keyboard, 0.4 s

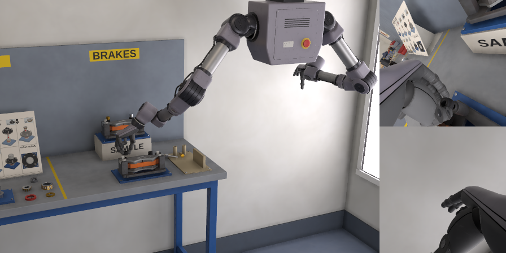R 620 605 2725, -6 90 43, -14 -43 89, 96, tips 15 -12 123, 26 105 124, 5 106 125, -16 106 122, -40 102 103. L -292 828 2172, -2 99 -14, 99 0 -11, 14, tips 14 -31 124, 22 -61 125, 5 -59 125, -12 -43 56, -28 -40 51. Base. Camera 1783, 0 31 95, 100 -1 0

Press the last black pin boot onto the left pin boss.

L> d1 f14 s1 x13
